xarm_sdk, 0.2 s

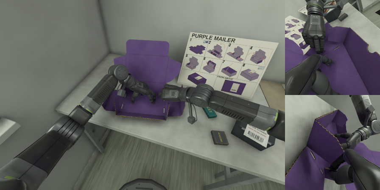R 551 -98 44, 66 1 -75, 5 100 6, 0, tips 11 42 124, 19 53 125, 7 53 124, -10 43 56, -22 42 51. L 533 25 15, 1 -3 -100, -8 100 -3, 96, tips 14 9 123, 24 -102 125, 6 -102 125, -10 -40 66, -21 -39 59. Base. Head 3 44. Camera 106 3 544, 67 4 -74, 5 -100 0
right.set_servo_cartesian([551.4, -98.2, 44.1, 175.6, 41.0, 174.0])
right.set_gripper_position(0)
right.move_thumb(10.9, 41.6, 123.9)
right.move_index(19.2, 53.2, 125.0)
right.move_middle(6.6, 53.3, 124.1)
right.move_ring(-10.1, 43.2, 55.7)
right.move_little(-22.1, 41.8, 50.7)
left.set_servo_cartesian([533.4, 24.9, 15.5, -178.5, 0.5, -175.6])
left.set_gripper_position(850)
left.move_thumb(14.0, 9.1, 123.2)
left.move_index(23.8, -102.4, 125.4)
left.move_middle(5.9, -102.0, 125.1)
left.move_ring(-9.7, -40.0, 65.8)
left.move_little(-21.2, -39.2, 59.3)
base.move(0.0, 0.0, 0.0)
head.move(3.0, 44.0)

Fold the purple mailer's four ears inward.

right.set_servo_cartesian([546.0, -99.2, 28.6, 176.1, 38.3, 174.3])
right.move_thumb(20.3, 74.6, 105.9)
right.move_index(19.6, 37.3, 117.4)
right.move_middle(4.9, 37.3, 115.7)
right.move_ring(-10.4, 42.6, 56.0)
right.move_little(-21.4, 41.9, 51.4)
left.set_servo_cartesian([533.7, 27.0, 6.9, -179.2, 0.0, -175.2])
left.set_gripper_position(720)
left.move_thumb(14.2, 4.2, 124.2)
left.move_index(23.9, -102.5, 125.6)
left.move_middle(4.2, -96.3, 126.2)
left.move_ring(-9.7, -40.1, 66.4)
left.move_little(-20.4, -38.9, 58.6)
base.move(0.0, 0.1, 0.0)
